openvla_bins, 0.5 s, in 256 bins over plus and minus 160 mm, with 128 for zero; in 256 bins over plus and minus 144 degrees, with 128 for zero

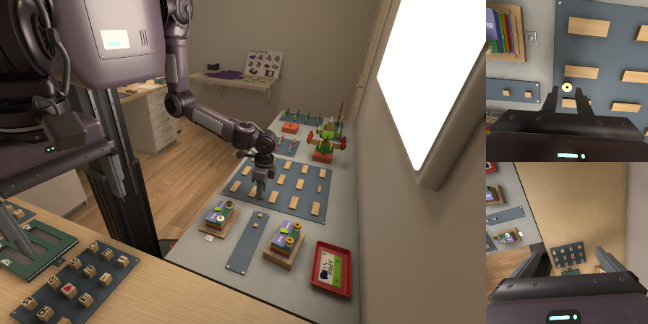R -223 68 314, -3 85 53, -51 44 -74, 110. L 68 110 878, -3 85 53, 37 -48 79, 32. Base. Camera 595, 3 -85 -53

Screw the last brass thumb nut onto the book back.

128 128 128 128 128 128 255 128 145 139 128 128 128 75 128 128 128
